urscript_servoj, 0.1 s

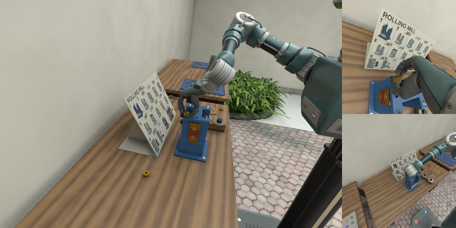R joints 113 18 -117 109 -108 84 -58, 527 -7 986, 0 0 -100, 86 -51 0, 34, tips 15 22 125, 24 71 126, 6 71 125, -10 40 66, -22 39 60. Torso joints 683. Base. Camera 473 690 1362, 15 -86 -49, -97 -22 8
servoj([1.9784, 0.3172, -2.0344, 1.8978, -1.8783, 1.4609, -1.0135])
rq_move(164)
set_thumb([0.015, 0.022, 0.125])
set_index([0.024, 0.071, 0.126])
set_middle([0.006, 0.071, 0.125])
set_ring([-0.010, 0.040, 0.066])
set_little([-0.022, 0.039, 0.060])
set_torso([0.683])
set_base([0.000, 0.000, 0.0000])

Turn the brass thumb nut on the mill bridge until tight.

servoj([1.9865, 0.4807, -2.0560, 2.0089, -2.0429, 1.1737, -1.4264])
set_ring([-0.010, 0.041, 0.065])
set_little([-0.021, 0.039, 0.060])
set_base([0.000, 0.000, 0.0001])
